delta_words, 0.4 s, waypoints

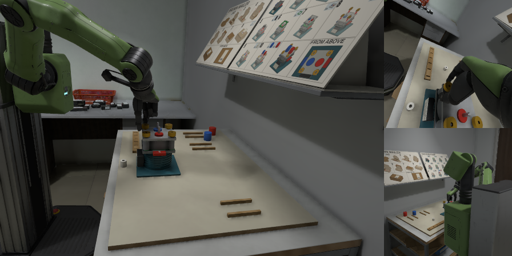R -142 228 727, -2 100 2, 14 -2 99, 17, tips 19 26 124, 16 72 126, 6 44 74, -10 40 66. Base. Camera 1193, 2 30 95, 100 -7 0

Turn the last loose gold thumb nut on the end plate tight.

R right 12 away 1 tipnear 2 cw 2 tipright 1 open 1t496498500i499497499m500500500r500501499 B500500500
